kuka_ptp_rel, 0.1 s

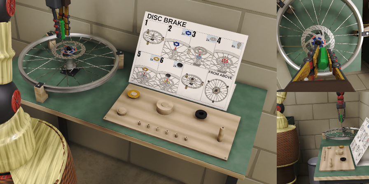R joints -1 21 27 79 0 51 115, 669 7 195, 1 0 -100, -91 42 -1, 21. Torso joints 251. Base. Camera -619 -385 969, 78 4 -63, 9 -99 4

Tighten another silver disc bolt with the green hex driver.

PTP_REL {A1 0.00, A2 -0.17, A3 -0.13, A4 0.00, A5 0.00, A6 0.29, A7 0.00}
GRIP(11.8)
